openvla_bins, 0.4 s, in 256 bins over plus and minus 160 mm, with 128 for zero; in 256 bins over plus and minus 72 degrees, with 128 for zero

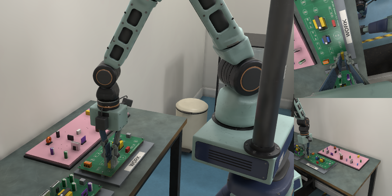R -111 190 1056, 0 92 39, 92 16 -37, 10. Base. Camera 630, 0 -92 -39

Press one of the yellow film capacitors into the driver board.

127 131 130 128 128 128 0 128 128 128
